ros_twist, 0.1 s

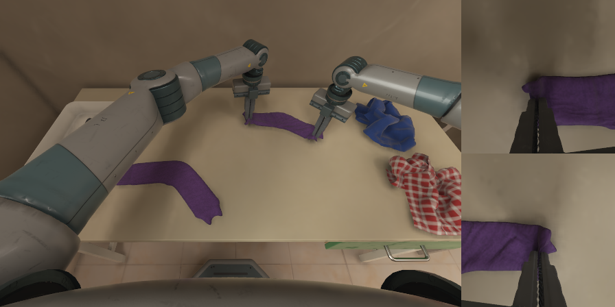R 637 -335 831, 0 0 -100, -69 -73 0, 4. L 734 -75 830, 0 -1 -100, 15 -99 1, 3. Base. Head 0 55. Camera 130 -3 1422, 57 0 -82, 0 -100 0

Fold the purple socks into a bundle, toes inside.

right_twist: {linear: {x: -0.021, y: 0.044, z: 0.107}, angular: {x: 0.00, y: 0.00, z: 0.00}}
right_gripper: {position: 0.005}
left_twist: {linear: {x: -0.015, y: 0.043, z: 0.110}, angular: {x: 0.00, y: 0.00, z: 0.00}}
left_gripper: {position: 0.001}
cmd_vel: {linear: {x: 0.000, y: 0.000}, angular: {z: 0.00}}
head: {pan: 0.00, tilt: 0.00}
